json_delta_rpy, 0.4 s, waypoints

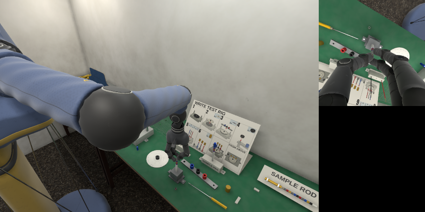R 606 -568 953, 0 0 -100, -51 86 0, 0, tips 0 -6 174, 15 12 178, -15 3 175. Base. Camera 183 -1046 1653, 48 70 -52, 80 -59 -5

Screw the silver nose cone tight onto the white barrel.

{"arm": {"position": {"x": -4.4, "y": -6.2, "z": -1.0}, "rotation": {"roll": -0.3, "pitch": -0.2, "yaw": -37.4}, "thumb": {"thumb_x": 0.0, "thumb_y": 14.5, "thumb_z": -7.5}, "index": {"index_x": 0.0, "index_y": -17.0, "index_z": -7.0}, "middle": {"middle_x": 0.0, "middle_y": -8.8, "middle_z": -3.8}}, "base": {"forward": 0.1, "left": -0.4, "turn_left": 0.0}}
